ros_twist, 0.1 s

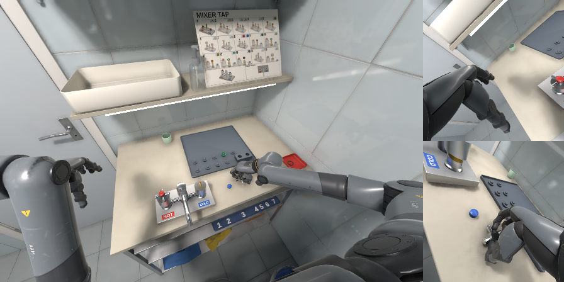R 520 -284 3, 0 1 -100, 80 60 0, 15, tips 18 24 108, 26 66 109, 6 44 74, -13 40 66. L 468 267 272, 0 0 -100, -100 0 0, 96, tips 17 13 122, 29 -106 123, 6 -107 125, -18 -107 121. Base. Camera 130 -22 681, 71 -19 -68, -26 -96 0

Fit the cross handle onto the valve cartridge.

right_twist: {linear: {x: 0.000, y: 0.000, z: 0.000}, angular: {x: 0.00, y: 0.00, z: 0.00}}
right_gripper: {position: 0.010}
right_thumb: {thumb_x: 0.000, thumb_y: 0.012, thumb_z: 0.000}
right_index: {index_x: -0.001, index_y: -0.014, index_z: 0.000}
right_middle: {middle_x: 0.000, middle_y: 0.000, middle_z: 0.000}
right_ring: {ring_x: 0.000, ring_y: 0.000, ring_z: 0.000}
left_twist: {linear: {x: 0.000, y: 0.000, z: 0.000}, angular: {x: 0.00, y: 0.00, z: 0.00}}
left_gripper: {position: 0.096}
left_thumb: {thumb_x: 0.000, thumb_y: 0.000, thumb_z: 0.000}
left_index: {index_x: 0.000, index_y: 0.000, index_z: 0.000}
left_middle: {middle_x: 0.000, middle_y: 0.000, middle_z: 0.000}
left_ring: {ring_x: 0.000, ring_y: 0.000, ring_z: 0.000}
cmd_vel: {linear: {x: 0.000, y: 0.000}, angular: {z: 0.00}}
